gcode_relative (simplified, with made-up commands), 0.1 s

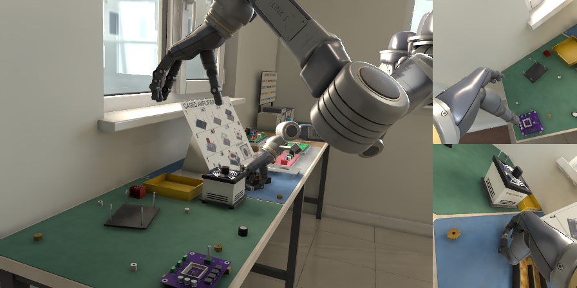R 482 -152 -4, 7 6 -100, 76 64 9, 0, tips 18 35 105, 19 57 107, 7 43 70, -10 40 62, -21 39 56. L 529 302 327, 0 0 -100, -100 0 0, 96, tips 15 12 123, 21 -106 124, 4 -106 125, -13 -107 122, -28 -104 102. Base. Camera 269 962 386, 28 -94 -21, -95 -30 5

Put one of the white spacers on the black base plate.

T1 G91 G1 X0.4 Y0.1 Z1.3 A0.0 B0.0 C0.0 S0.0
T1 M100 (middle) 0.0 0.1 -1.9
T1 M100 (ring) 0.1 -0.1 -1.8
